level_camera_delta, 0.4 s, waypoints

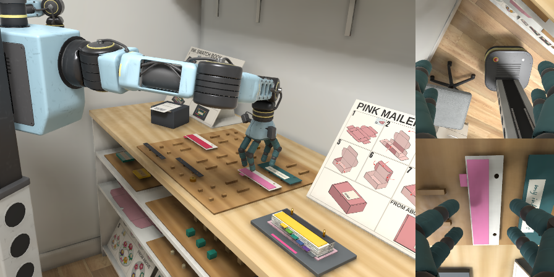R 166 474 1041, 0 100 0, 85 0 53, 54, tips 19 -35 131, 19 35 131, -19 35 131, -19 -35 131. L -516 301 1377, 0 100 0, 92 0 -39, 112, tips 19 66 131, 19 -66 131, -19 -66 131, -19 66 131. Base. Camera 538, 1 36 93, 100 -4 0

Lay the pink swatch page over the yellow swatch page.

R504543493500500500501t500500500i500500500m500500500r500500500 L500500500 B500500500
